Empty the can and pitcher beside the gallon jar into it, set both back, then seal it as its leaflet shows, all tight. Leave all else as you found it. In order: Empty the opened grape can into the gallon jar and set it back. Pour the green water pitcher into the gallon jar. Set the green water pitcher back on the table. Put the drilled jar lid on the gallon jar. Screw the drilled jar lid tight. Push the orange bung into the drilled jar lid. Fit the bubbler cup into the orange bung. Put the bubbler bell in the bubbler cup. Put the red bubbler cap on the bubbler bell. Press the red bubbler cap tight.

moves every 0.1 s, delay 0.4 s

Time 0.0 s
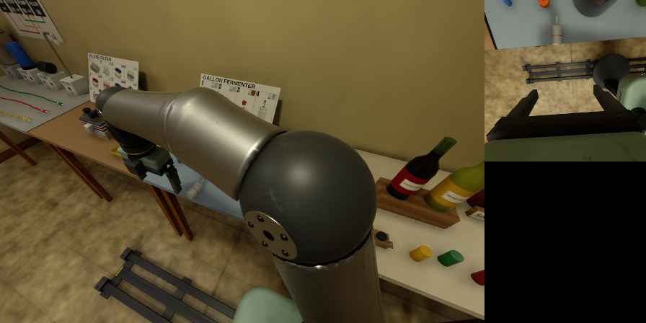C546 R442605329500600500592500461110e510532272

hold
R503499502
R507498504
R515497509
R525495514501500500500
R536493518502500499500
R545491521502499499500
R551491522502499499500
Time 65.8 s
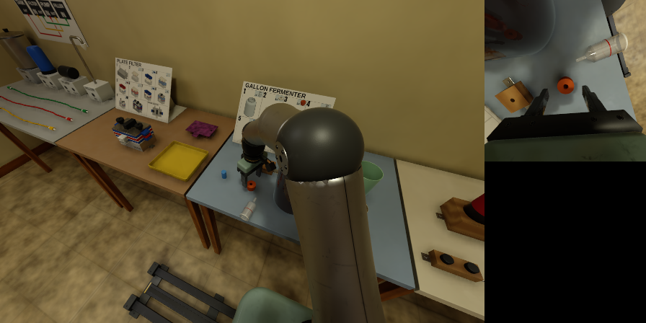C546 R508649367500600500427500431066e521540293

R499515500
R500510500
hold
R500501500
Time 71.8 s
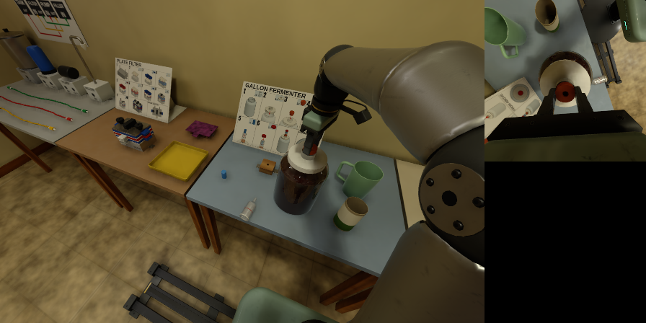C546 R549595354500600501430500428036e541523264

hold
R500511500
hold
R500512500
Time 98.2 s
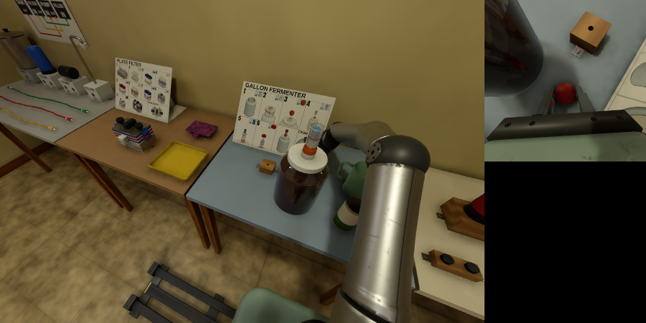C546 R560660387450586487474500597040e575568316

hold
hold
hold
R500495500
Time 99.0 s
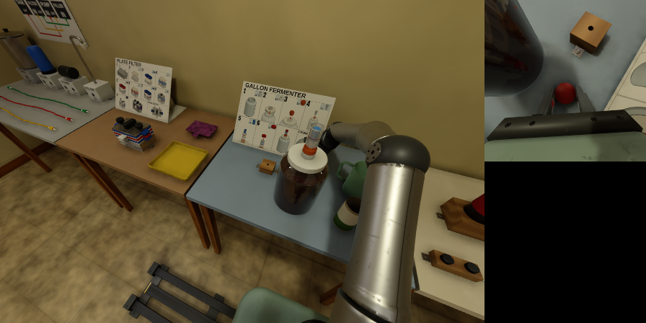C546 R560660387450586487474500597040e575568316

R497446498500507500500
R497441497500509500500
R497440497499509500500
R497440497499510500500
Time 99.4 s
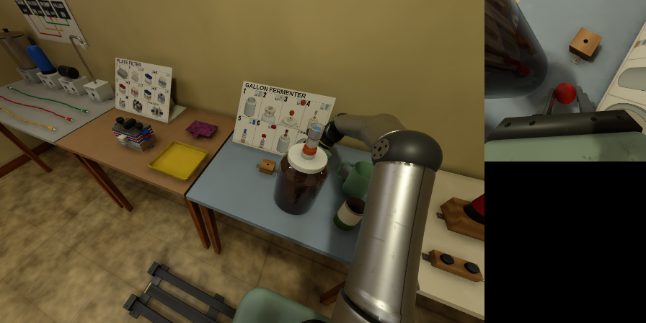C546 R560648387450586489478500597040e575563313

R497440497500510501500
R497440494500510501500e488477479
R496441492500511500500e487478479
R495442489500511500500e488480476
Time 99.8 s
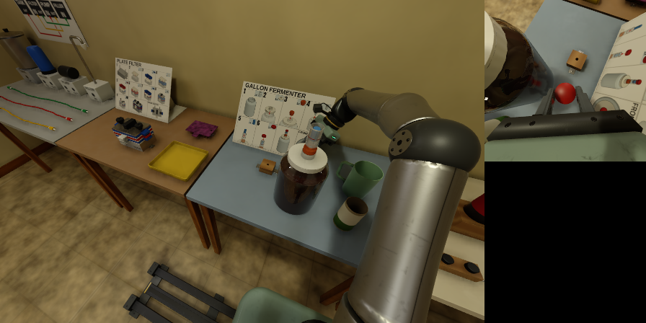C546 R558622385449586495491500600040e571550303

R495443485500511500500
R492447479500510500500
R491452473500509500500
R490461467500508501500
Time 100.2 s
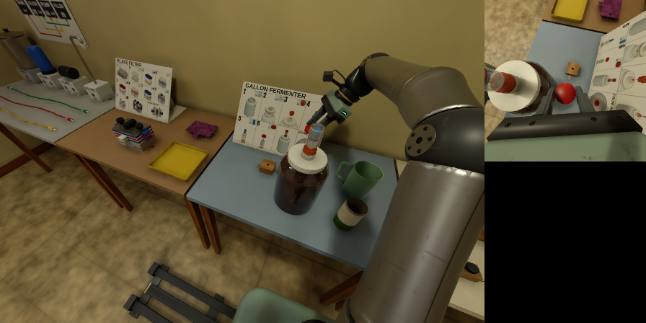C546 R557595382449586504508500600040e566540294

R490469463499508501500
R491479466499506500500
R492489472500504500500
R493502478500503500500
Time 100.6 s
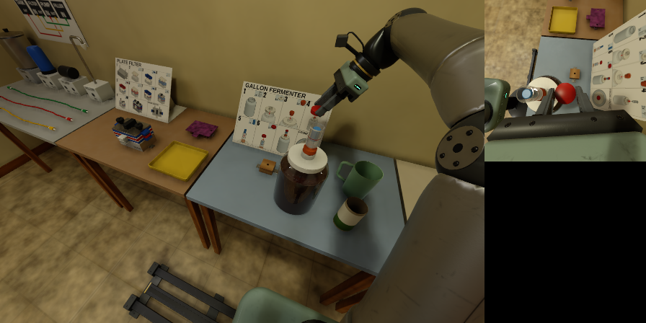C546 R553572372450586512523499597040e560531280

R495511482500503500500
R498513490
R500510496
R500507500
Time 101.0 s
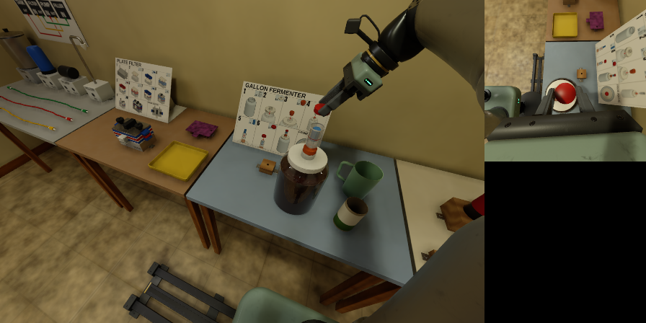C546 R549565358451585517532500595040e553524263

hold
hold
hold
hold
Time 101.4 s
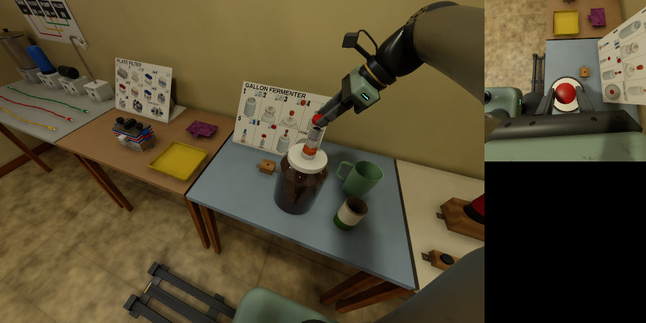C546 R548570354451585518534500594040e551522257

hold
hold
R499504500
R499508500
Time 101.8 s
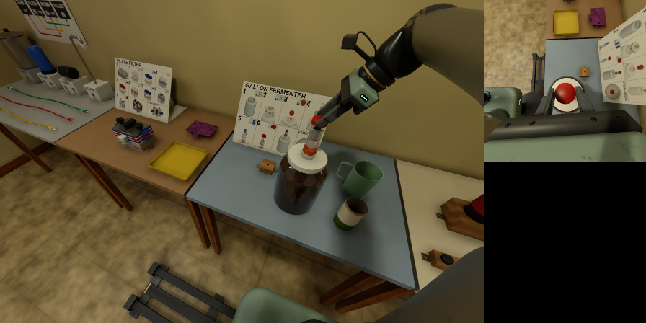C546 R548570354451586518534500594040e551522257

R499509500
R500508500
R500505500
R500503500499500500510
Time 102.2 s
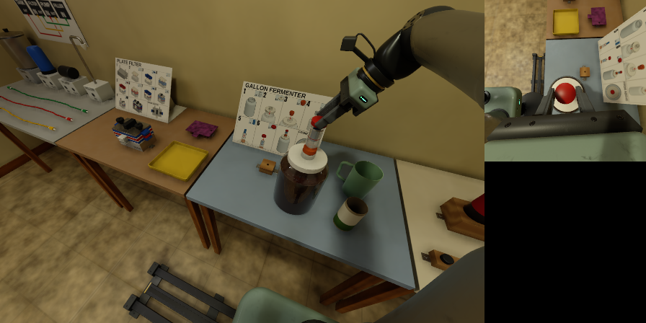C546 R548571354451586518534500594040e551522257

hold
hold
hold
R500500500500500499500
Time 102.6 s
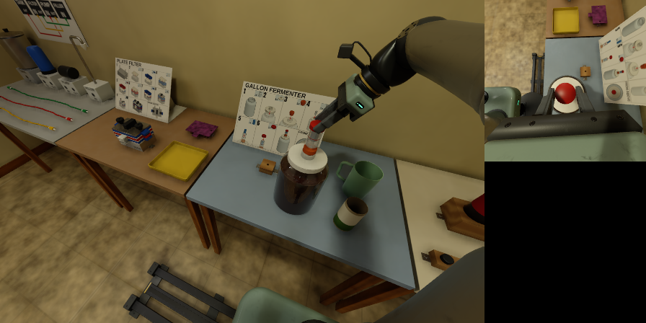C546 R548574354451586517534500594043e551522257

R501497500498500493500
R501493499496500487500
R501493499495500484500
R501495500494500483500
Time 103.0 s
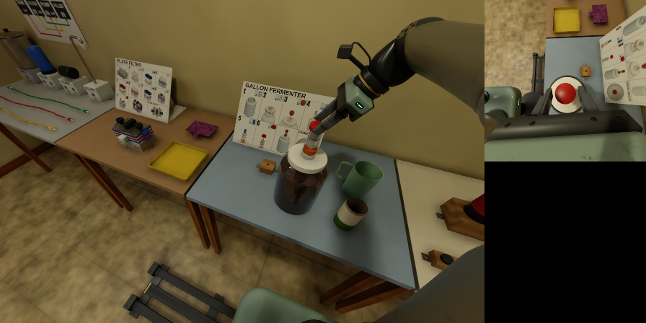C546 R548574354451586517534501594050e551522258

R501498500493500483500
R501500500494500483470
R501501499494500483500
R501502499494500484500
